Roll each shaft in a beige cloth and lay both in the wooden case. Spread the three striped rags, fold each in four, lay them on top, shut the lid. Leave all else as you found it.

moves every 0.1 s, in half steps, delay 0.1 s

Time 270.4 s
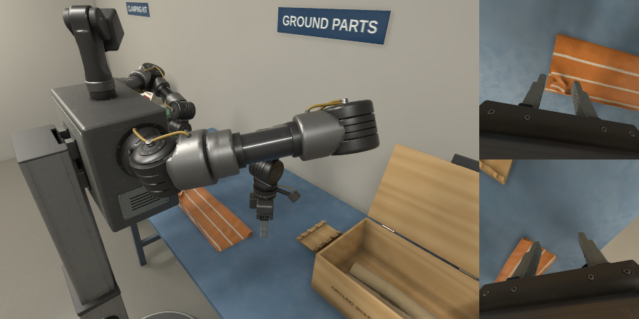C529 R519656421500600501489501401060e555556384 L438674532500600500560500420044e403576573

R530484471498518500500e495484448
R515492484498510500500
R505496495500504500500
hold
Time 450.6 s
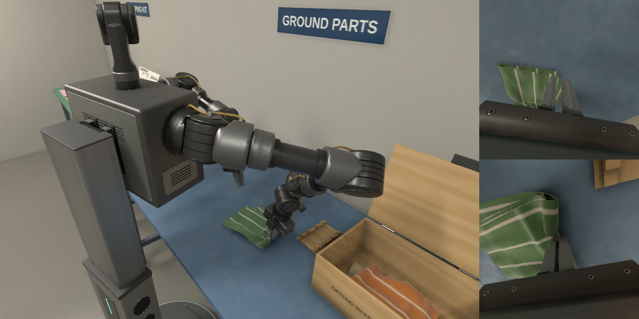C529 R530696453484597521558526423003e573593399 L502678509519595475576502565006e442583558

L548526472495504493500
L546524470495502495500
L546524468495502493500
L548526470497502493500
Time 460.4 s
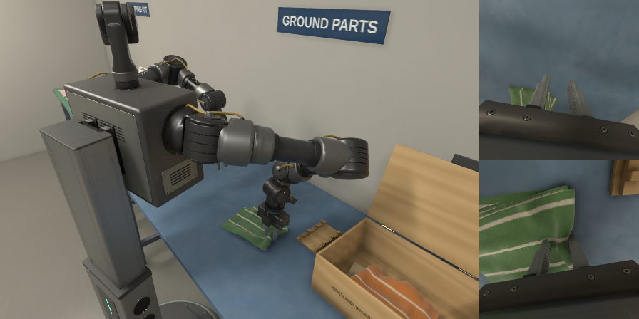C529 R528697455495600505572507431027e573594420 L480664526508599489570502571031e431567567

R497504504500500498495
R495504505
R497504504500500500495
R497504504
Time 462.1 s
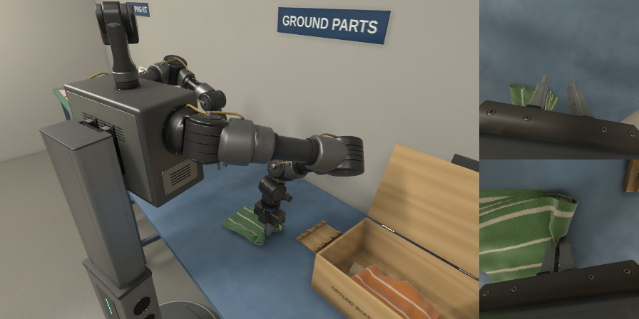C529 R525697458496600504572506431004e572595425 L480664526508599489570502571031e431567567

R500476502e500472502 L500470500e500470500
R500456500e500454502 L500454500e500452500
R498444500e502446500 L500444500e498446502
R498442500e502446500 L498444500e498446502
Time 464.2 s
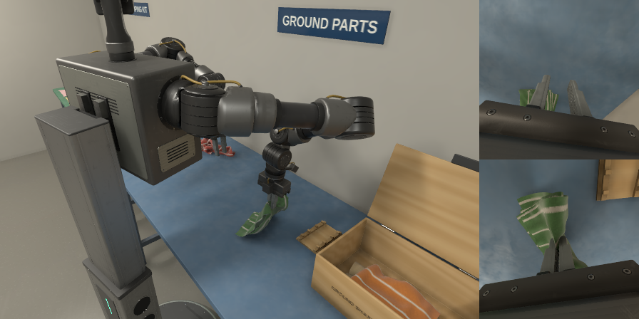C529 R529666463497600505570506429004e573568426 L480647527508599489570502571031e431550567

R527446511500506500500e506450491
R531446510
R533446510500506498500
R535446508500506498500
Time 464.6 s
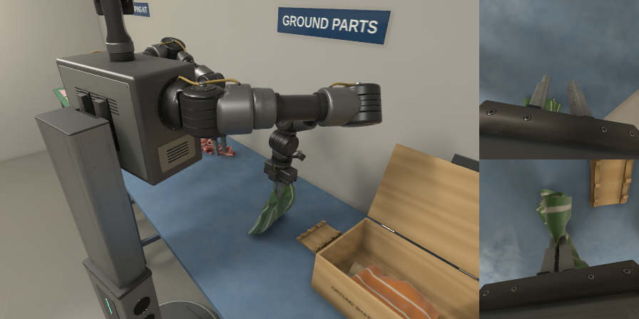C529 R535656465497600505568506427004e575559424 L480647527508599489570502571031e431550567

R533446508
R535448508500504500500
R532456506500504500500
R524464504500504500500
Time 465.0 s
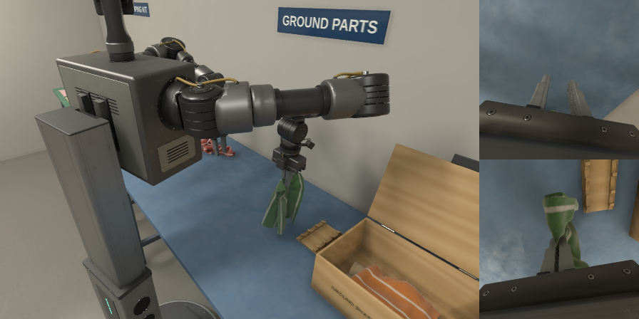C529 R542645467498600506565506425004e575551419 L480647526508599489570502571031e431550567

R514478502
hold
hold
hold
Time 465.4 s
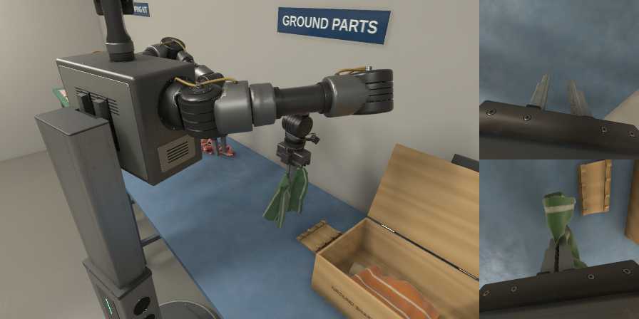C529 R544642467498600506565506424004e575548417 L480647526508599489570502571031e431550567

hold
hold
R498500500500502498500
hold
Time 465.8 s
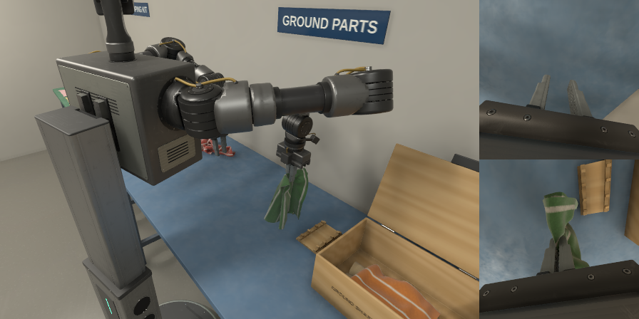C529 R544642467498600506565506424004e575548417 L480647526508599489570502571031e431550567

hold
hold
hold
hold
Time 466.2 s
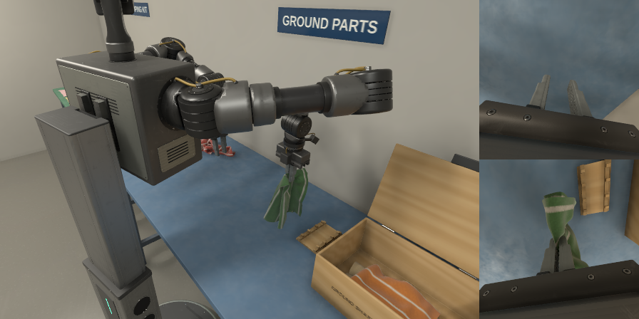C529 R544642467499600506564505423004e575548417 L480647527508599489570502571031e431550567

hold
hold
hold
hold
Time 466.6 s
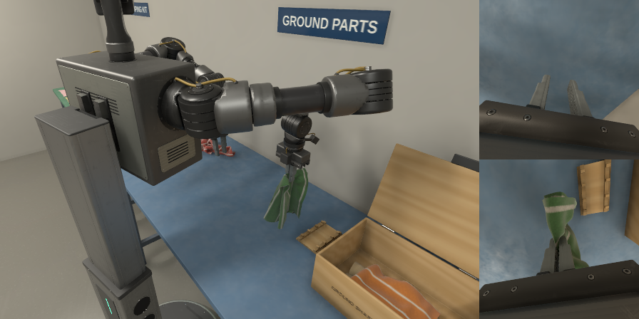C529 R544642467499600506564505423004e575548417 L480647526508599489570502571031e431550567

hold
hold
hold
hold
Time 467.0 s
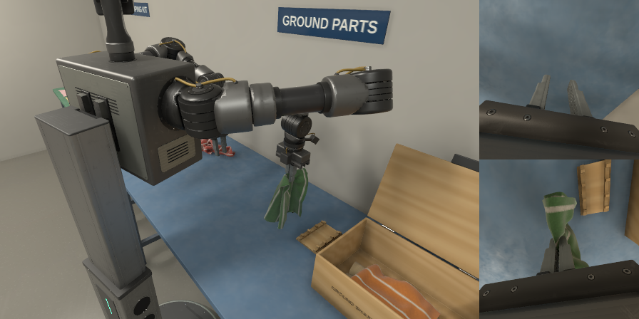C529 R544642467499600506564505423004e575548417 L480647526508599489570502571031e431550567

hold
hold
hold
hold
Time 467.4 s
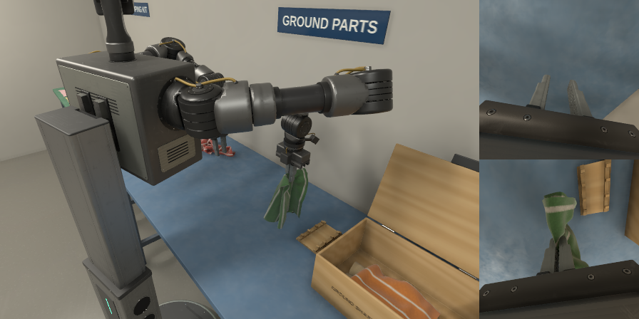C529 R544642467499600506564505423004e575548417 L480647526508599489570502571031e431550567

hold
hold
hold
hold
hold
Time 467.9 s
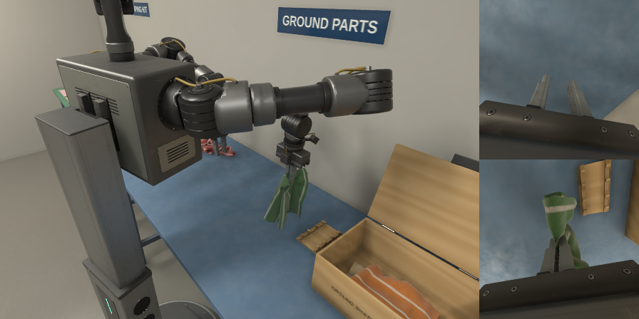C529 R544642467499600506564505423004e575548417 L480647526508599489570502571031e431550567

hold
R507486495
R516472491504502501500
R523456484506504501500
R529446477508504501500e497470435
R533438475508504499500
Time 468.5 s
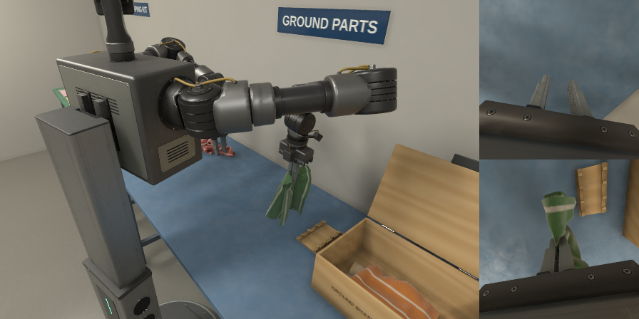C529 R547637466498600508563507423004e576546411 L480647527508599489570502571031e431550568

R535438476508504499500
R535438476508504499500
R535440476508504501500
R536444470508504499500
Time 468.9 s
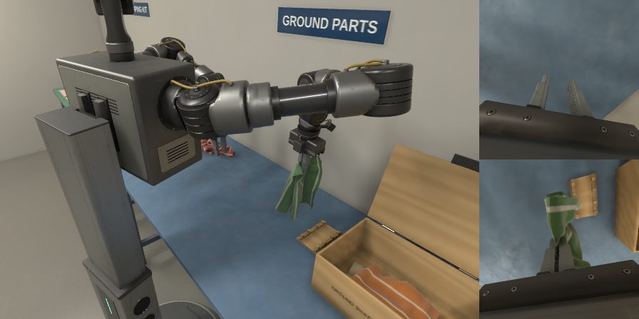C529 R554625461499599514561512422004e574541397 L480647526508599489570502571031e431550567

R537452462508504499500
R539460452510504500500
R542468445510502500500
R543476439511502498500
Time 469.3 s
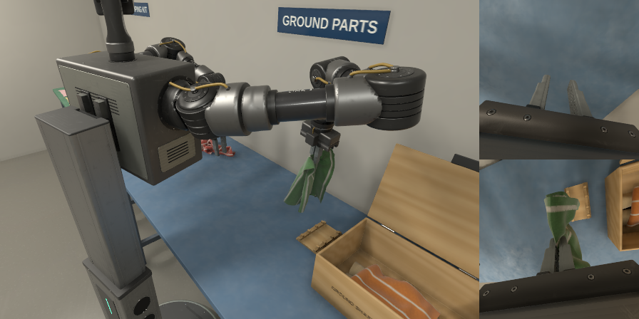C529 R561615454499598520559517421004e571541381 L480647527508599489570502571031e431550568

R542484436511502498500
R540488434510502500500
R538490438508502499500
R529494452506502499500
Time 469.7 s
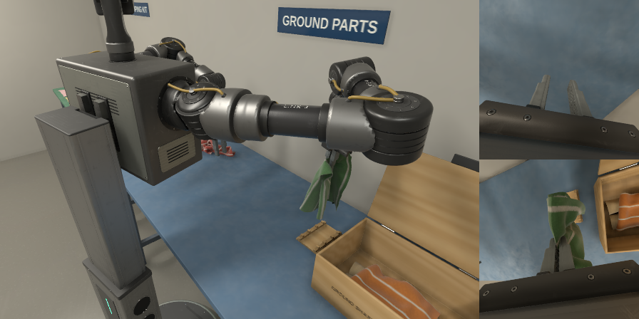C529 R569611441500596528559522422004e564548363 L480647526508599489570502571031e431550567

R519496471504502499500
R511498484
R511498484502500498500
R511498482502500498500
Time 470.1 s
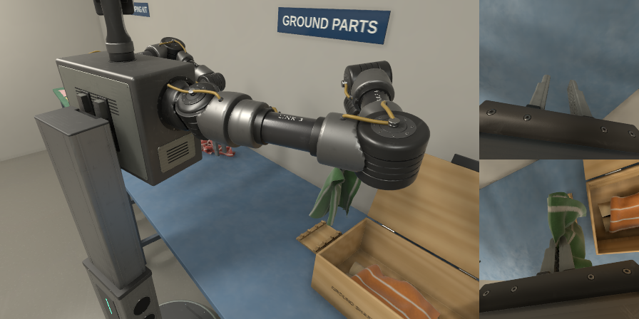C529 R574610434501595531558525422004e560553355 L480647526508599489570502571031e431550567

R512496480504502499500
R514498476
R518498467500500500500
R523500461496500499500
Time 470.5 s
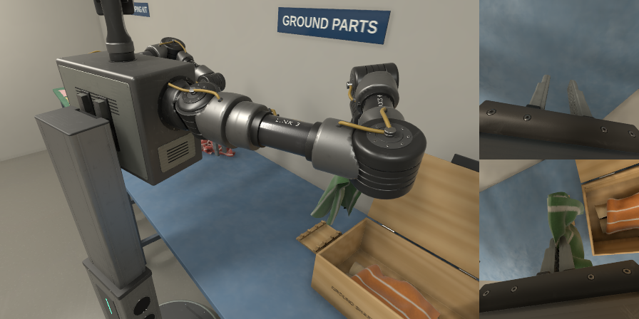C529 R577610430502594533558526423004e557555351 L480647526508599489570502571031e431550567

R528500458494500497500e482480476
R528500454e480482476
R529500452497500495500e480484476 Le498500500
R529502452497502495500e479486480
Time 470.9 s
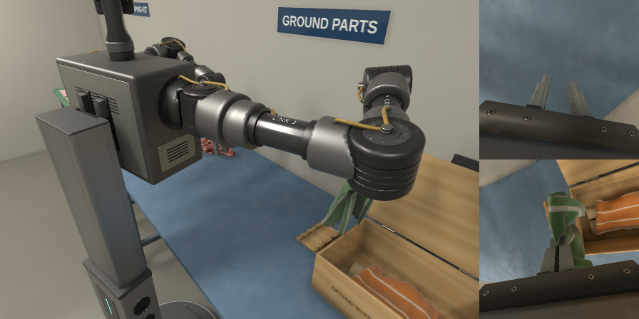C529 R582610421503595531559523422004e554552347 L480647527508599489570502571031e431550567

R529506452494500497500e485484483
R530510455494500497500e486484485
R527518460494500497500e489482492
R522526465492502497500e493486495
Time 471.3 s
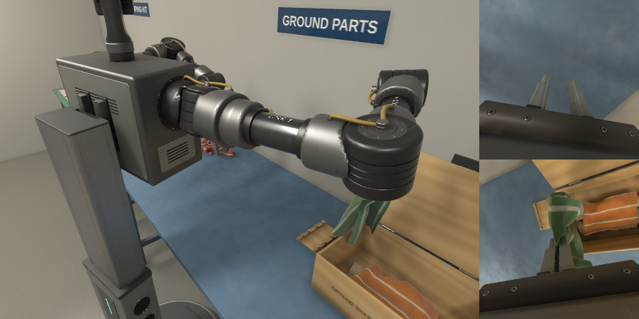C529 R588611412505596528559520422004e551549344 L480647526508599489570502571031e431550567

R517530475490500498500e502490502
R511534482488500498500e510492514
R506536491486500498500e514496515
R503538494486500498500e515502517
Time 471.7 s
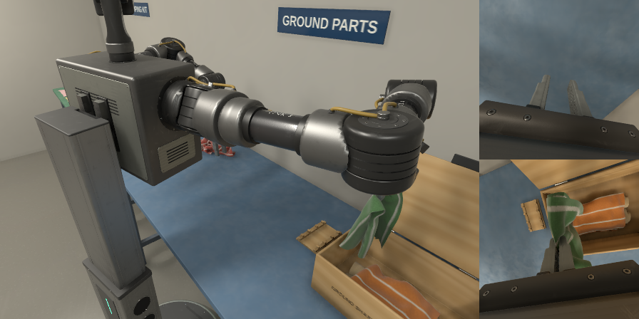C529 R592617406506597522560514421004e551546344 L480647526508599489570502571031e431550568

R500540498488500500500e517506519
R500540498490500500500
R500540498490500500500
R500538500490500498500
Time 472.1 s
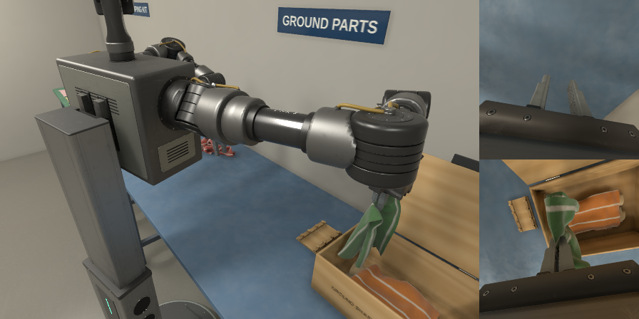C529 R592625406507599513560507420004e554547347 L480647527508599489570502571031e431550568

R500538500488500498500
R500532500490500498500
hold
hold
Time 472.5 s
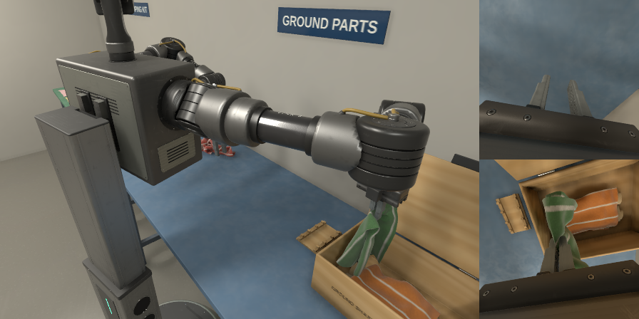C529 R592632405507600506560501420004e557551351 L480647526508599489570502571031e431550567

R498498500
hold
hold
hold
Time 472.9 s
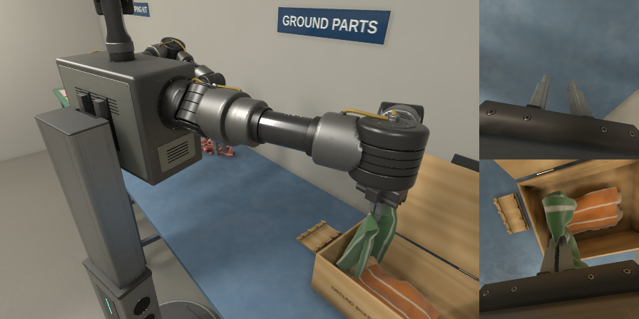C529 R592633405507600506560500420004e557551351 L480647526508599489570502571031e431550568

hold
hold
R500512498
R503524496498500502500
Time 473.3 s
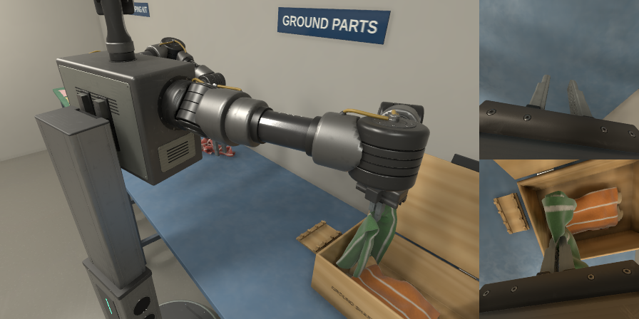C529 R592633405507600506560500420004e557551351 L480647526508599489570502571031e431550567

R503532494
R508532491498500502500
R513528484
R518524477
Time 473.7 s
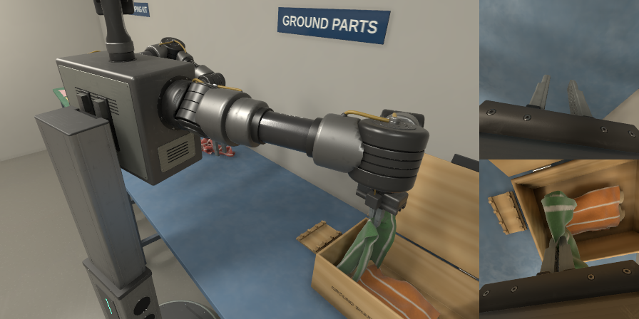C529 R593638404506600505560500420004e558553352 L480647526508599489570502571031e431550567

R520518469
R522514465
R527510464
R526512466
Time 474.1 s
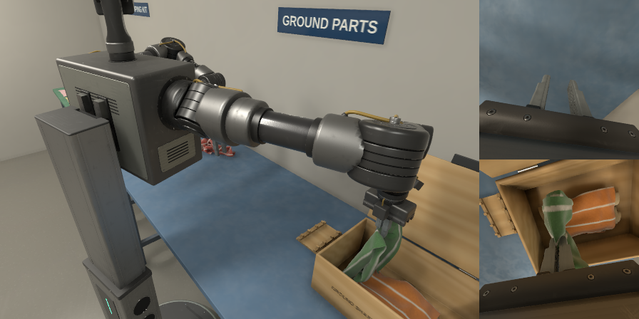C529 R597643399506600505560500420004e558552352 L480647526508599489570502571031e431550568

R524516466
R524522468
R524528468
R522536469
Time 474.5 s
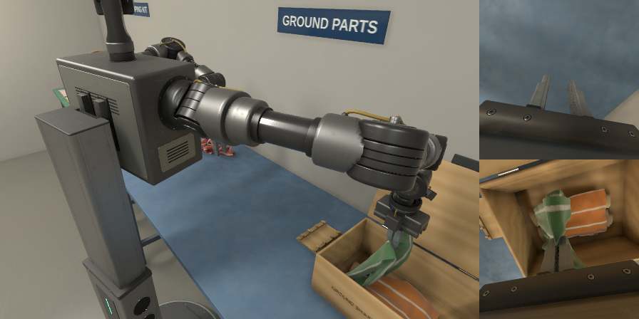C529 R602646392506600505560500420004e557552351 L480647526508599489570502571031e431550568

R521540471500500498500
R521542473
R521542471500500498500
R519540473
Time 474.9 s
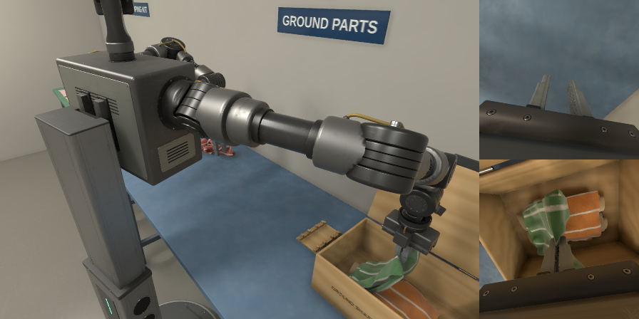C529 R607654386506600505560500420004e558555352 L480647526508599489570502571031e431550568

R519540471500500498500
R519540473
R519542471500500498500
R521542473
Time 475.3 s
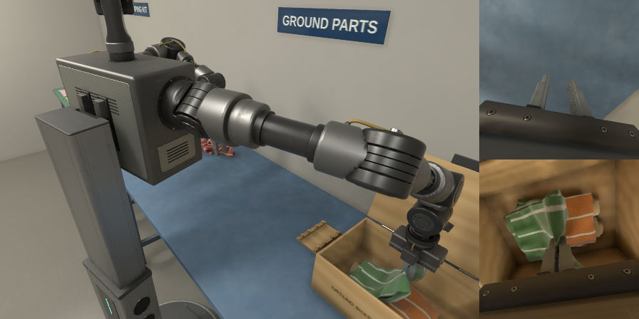C529 R611662381507600505560500420004e560559354 L480647526508599489570502571031e431550568

R521542471500502498500
R519542473500502498500
R519540473501500496500
R519538475
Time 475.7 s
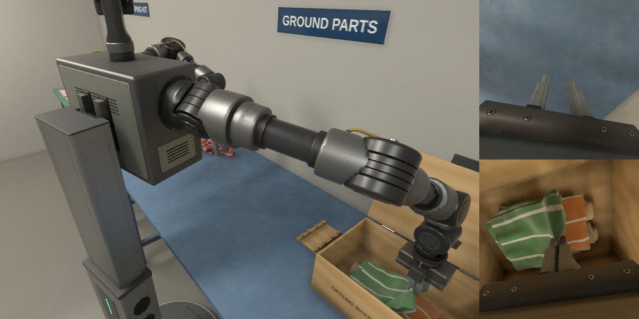C529 R615671375507600506560500420004e561565357 L480647526508599489570502571031e431550568

R516532478500500498500
R513530482
R513526484
R513526484
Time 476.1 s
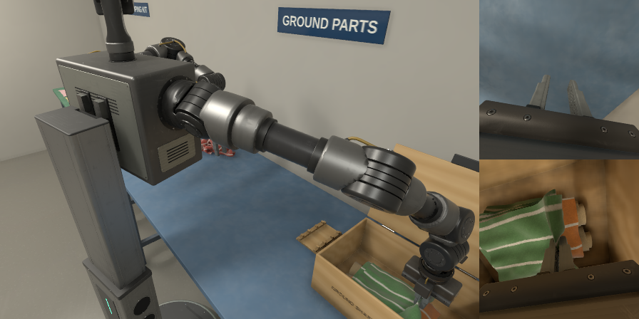C529 R618678371508599507560501420004e562571361 L480647526508599489570502571031e431550568

R511522486
R509516485
R508512487
R508510489
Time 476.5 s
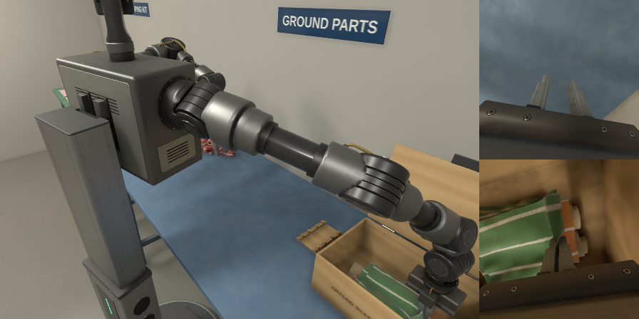C529 R620682368508599507560501420004e563577365 L480647526508599489570502571031e431550568

R505508493
hold
hold
hold
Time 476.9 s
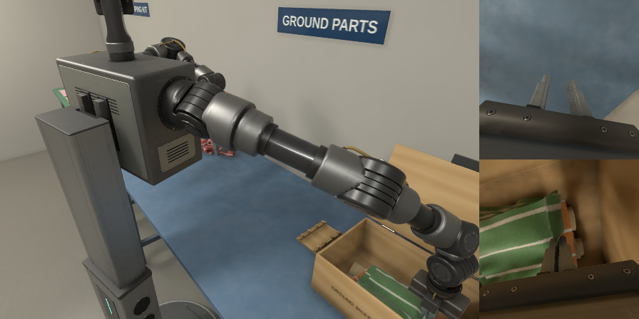C529 R622684366508599507560500420004e563579367 L480647526508599489570502571031e431550567

R503498496500500500510
R505498495500500500516
R507500493
R505502493500500500509
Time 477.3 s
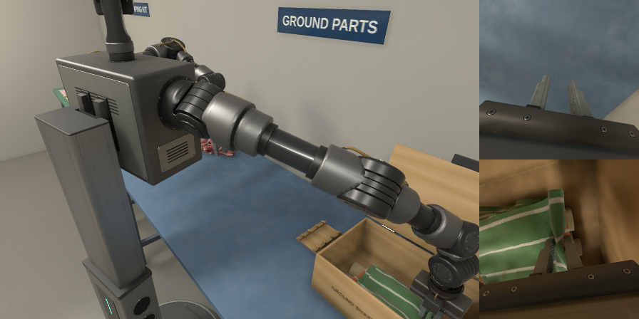C529 R622684366508599507560500420020e563580368 L480647526508599489570502571031e431550568

R506500491
R505498493500500500508
R505498493
R505500493500500500508
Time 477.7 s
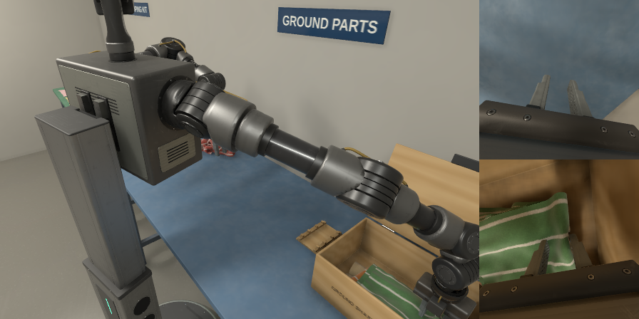C529 R624684364508599507560501420036e564581370 L480647526508599489570502571031e431550568

R506500491
R505500493
hold
R500498498
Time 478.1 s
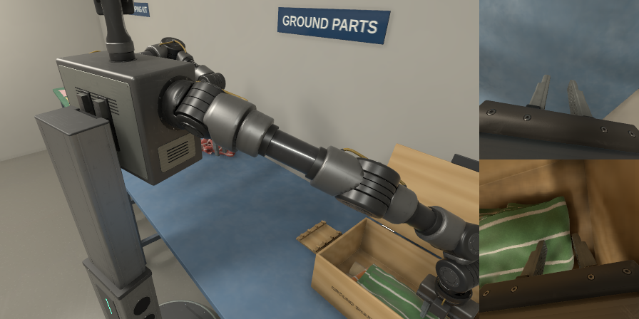C529 R625684363508599507560501420044e564583373 L480647526508599489570502571031e431550568

R501488496
R501476496
R500468498
R498468500
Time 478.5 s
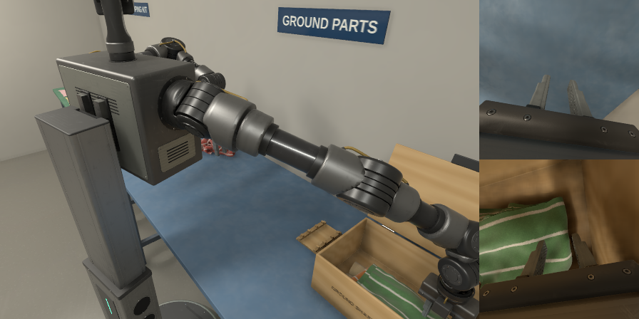C529 R625681362508599507560500420044e564582371 L480647526508599489570502571031e431550568

R498468500
R498466502
R495466507
R490466510
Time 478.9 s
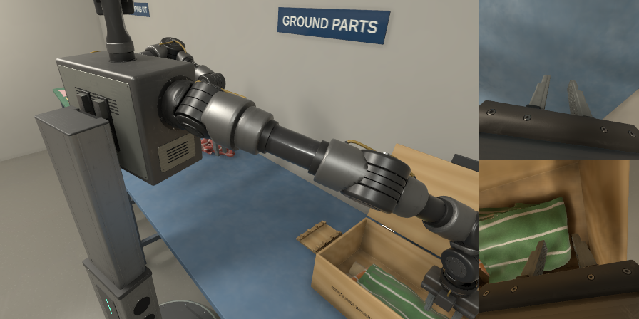C529 R625674362509599507560500420044e564575366 L480647526508599489570502571031e431550567

R481462517500500498500
R473454526503500496500
R464450532503500496500
R461448536505500497500
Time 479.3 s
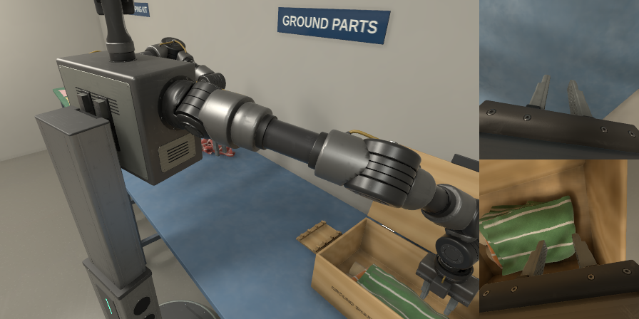C529 R621667366510599508560500420044e561565358 L480647526508599489570502571031e431550567

R461448538
R463448538505500497500
R465450538
R463454534502500498500
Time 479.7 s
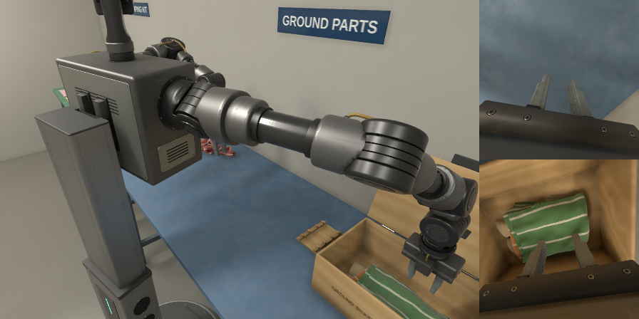C529 R613656373513599509560500420044e557553350 L480647526508599489570502571031e431550567

R471462527502500498500
R478472520
R488484512e492494490
hold
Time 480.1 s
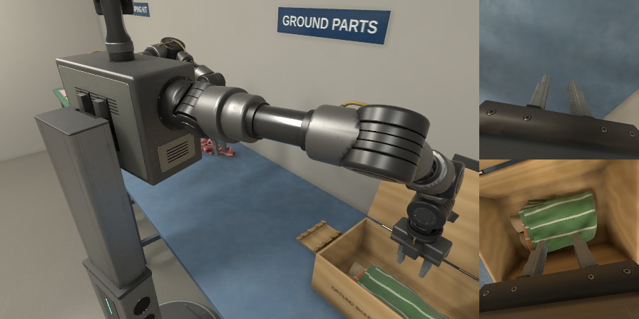C529 R608649379514598510560500420044e553546347 L480647526508599489570502571031e431550567

hold
hold
hold
R492498513500502500500 L496498511502506500500
